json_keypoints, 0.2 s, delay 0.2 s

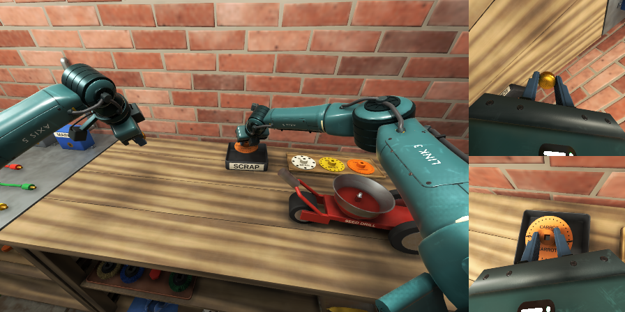R 719 -309 91, 64 -8 -76, -12 -99 1, 28. L 649 59 223, 57 -15 -81, 81 25 53, 30. Base. Camera 112 -31 480, 77 -29 -57, -35 -94 0
{"right": {"points": [642.1, -299.7, 183.0, 721.6, -285.4, 91.1, 716.0, -333.4, 91.5]}, "left": {"points": [580.4, 76.6, 319.3, 669.6, 65.0, 235.9, 628.7, 52.4, 209.2]}, "base": [0.0, 0.0, 0.000]}

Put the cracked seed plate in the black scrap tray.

{"right": {"points": [638.1, -301.5, 173.7, 716.0, -301.0, 81.8, 713.6, -321.2, 82.0]}, "left": {"points": [580.1, 76.6, 319.6, 657.2, 61.3, 228.4, 640.6, 56.2, 217.5]}, "base": [-0.1, -0.2, 0.000]}
